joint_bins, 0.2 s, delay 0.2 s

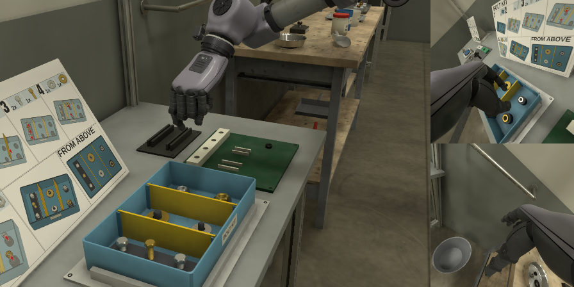R joints -13 0 127 0 -77 0, 390 -270 242, 0 0 -100, 100 0 0, 96, tips 15 -12 123, 26 105 124, 5 106 125, -16 106 122, -40 102 103. L joints -30 56 93 12 -57 96, 302 654 172, 1 -2 -100, -32 -95 2, 13, tips 15 -27 124, 22 -65 125, 5 -44 74, -11 -40 66, -27 -38 59. Torso joints 726. Base. Camera -52 1372 513, 35 -83 -44, -92 -39 0

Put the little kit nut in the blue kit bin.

128 128 128 128 128 128 255 128 128 128 128 128 128 128 128 128 128 128 128 128 128 128 128 128 128 128 128 128 34 128 128 128 128 128 128 128 128 128 128 128 128 128 128 128 128 128 128 128
